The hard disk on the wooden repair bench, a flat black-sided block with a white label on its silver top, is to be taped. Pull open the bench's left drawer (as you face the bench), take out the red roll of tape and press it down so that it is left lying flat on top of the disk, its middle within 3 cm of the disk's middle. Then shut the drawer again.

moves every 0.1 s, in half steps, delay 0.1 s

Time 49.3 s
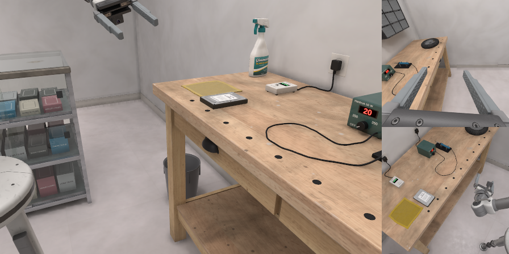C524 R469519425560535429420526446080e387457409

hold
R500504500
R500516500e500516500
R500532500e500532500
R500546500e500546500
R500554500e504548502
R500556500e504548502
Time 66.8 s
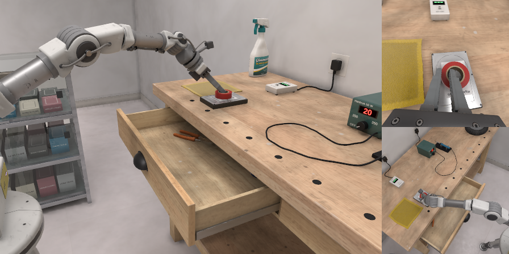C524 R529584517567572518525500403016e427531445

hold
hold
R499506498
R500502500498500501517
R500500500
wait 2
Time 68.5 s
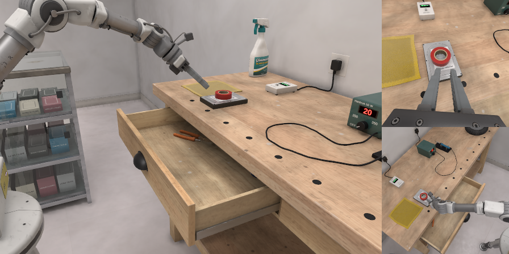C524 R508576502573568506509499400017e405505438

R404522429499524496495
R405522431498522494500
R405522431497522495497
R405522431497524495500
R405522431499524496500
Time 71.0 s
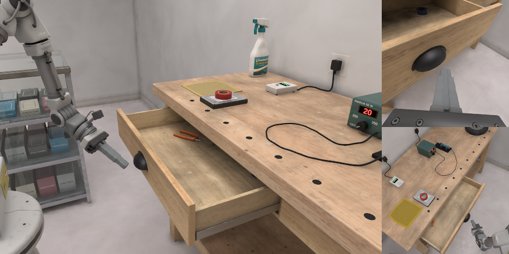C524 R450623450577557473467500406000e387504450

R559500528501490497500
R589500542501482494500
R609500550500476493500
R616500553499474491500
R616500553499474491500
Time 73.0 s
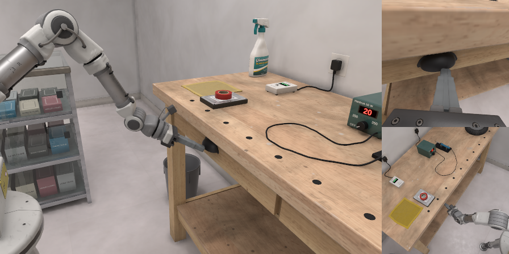C524 R510623477588548508509500400000e412521452

R450476463
R437464448500500500540
R437454441500500500539
R443454439498500501540
R457462449
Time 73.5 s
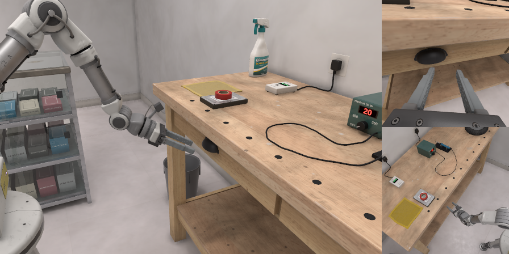C524 R497615467588547509510500400062e405508443

R470474465
R485488484
R496494493
hold
hold
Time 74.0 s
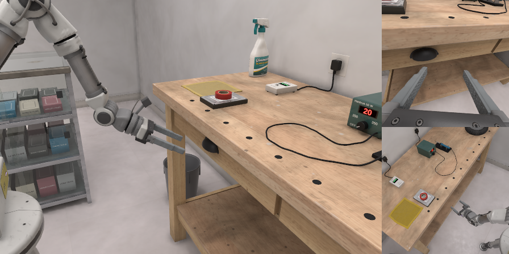C524 R492611461588547509510500400080e402504439

hold
hold
hold
hold
hold
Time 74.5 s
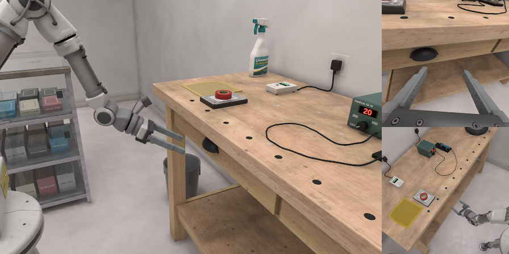C524 R492611461588547508510500400080e402504439

hold
hold
hold
hold
hold
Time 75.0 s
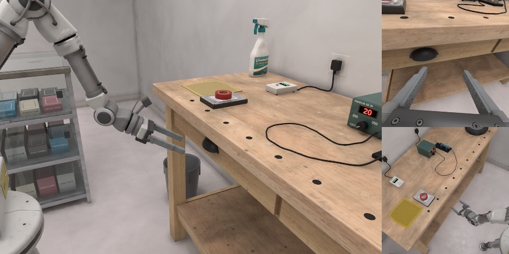C524 R492611461588547508510500400080e402504439

done
